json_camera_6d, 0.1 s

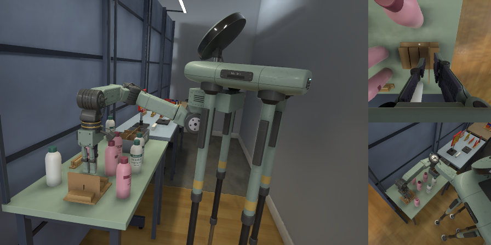R -334 159 792, -9 96 25, -10 24 -97, 19. Base. Camera 517, 9 -96 -25
{"arm": {"position": [-0.334, 0.159, 0.792], "rotation": [0.990, 0.116, -0.075, -0.101, 0.240, -0.965], "gripper": 0.019}, "base": [0.000, 0.000, 0.000]}

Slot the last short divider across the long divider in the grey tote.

{"arm": {"position": [-0.336, 0.167, 0.795], "rotation": [0.991, 0.115, -0.074, -0.100, 0.240, -0.966], "gripper": 0.019}, "base": [0.000, 0.000, 0.000]}
